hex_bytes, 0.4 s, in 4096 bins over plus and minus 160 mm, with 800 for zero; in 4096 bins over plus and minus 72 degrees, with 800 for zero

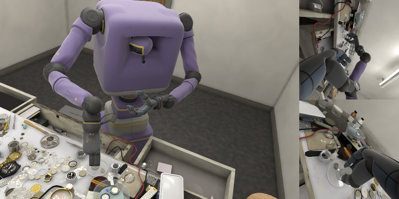R -105 674 560, 1 100 0, 13 0 -99, 17, tips 16 20 106, 26 53 106, 7 53 106. L 16 555 806, -77 -63 -14, 39 -63 67, 59, tips 16 -3 105, 26 -78 106, 7 -78 106. Camera 720, 8 56 83, 99 -14 0

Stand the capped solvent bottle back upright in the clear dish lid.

7FA8018058008008008ED7FD7218108008F181B8008CA80E800800800800800800474800800800800800800800800800
